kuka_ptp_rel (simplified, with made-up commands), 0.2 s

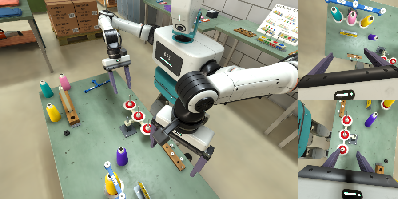R joints 104 47 -89 123 -71 73 -14, 356 -74 938, 0 36 -93, 100 1 0, 68. L joints -14 132 20 95 -49 88 -143, 409 390 1047, 0 0 -100, 34 -94 0, 128. Torso joints 275. Base. Camera 610 525 1499, -42 -58 -70, -84 53 6

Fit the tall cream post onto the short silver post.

R: PTP_REL {A1 2.56, A2 -2.02, A3 1.34, A4 -8.64, A5 3.15, A6 7.22, A7 -5.33}
R: GRIP(41.3)
